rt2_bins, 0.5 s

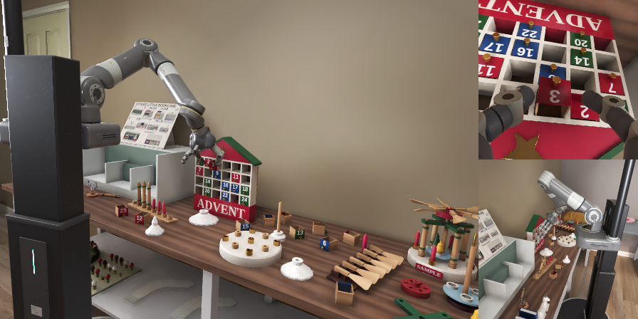R 434 -351 274, 57 -7 -82, 11 99 -1, 53, tips 0 -39 176, 30 124 158, 0 37 178, -30 121 161. Base. Camera -847 -867 517, 95 28 -16, 29 -96 5

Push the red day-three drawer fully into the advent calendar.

0 133 148 123 127 127 139 165 128 128 128 128 129 127 128 128 128 128 127 129 128 128 128
